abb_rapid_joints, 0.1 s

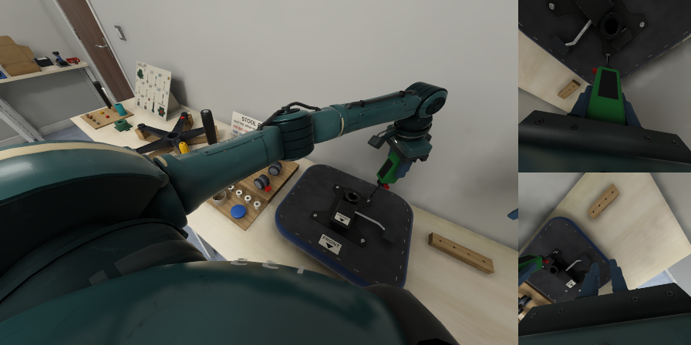R joints 90 46 -75 95 -95 103 -104, 504 -244 312, 10 -5 -99, -47 -88 -1, 20. L joints 83 -7 -68 36 70 -81 -15, 630 -55 233, 17 -23 -96, 82 57 1, 42. Torso joints 409. Base. Head 37 46. Camera 94 48 589, 56 42 -72, 60 -80 0
T_ROB_R: MoveAbsJ [90.4,46.3,-75.2,95.3,-94.7,103.2,-104.3], vmax, fine, tool0;
T_ROB_R: g_MoveTo 19.6;
T_ROB_L: MoveAbsJ [82.6,-7.4,-67.6,35.5,70.4,-80.9,-15.4], vmax, fine, tool0;
T_ROB_L: g_MoveTo 41.8;
Set_torso [409.4];
Set_base [0.0,0.0,0.0];
Set_head [36.8,45.7];

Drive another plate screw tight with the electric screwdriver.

T_ROB_R: MoveAbsJ [90.3,46.3,-75.2,95.1,-94.7,103.2,-104.3], vmax, fine, tool0;
T_ROB_L: MoveAbsJ [82.0,-7.5,-67.7,35.2,70.1,-80.3,-15.6], vmax, fine, tool0;
T_ROB_L: g_MoveTo 30.0;
Set_base [0.2,0.1,0.0];
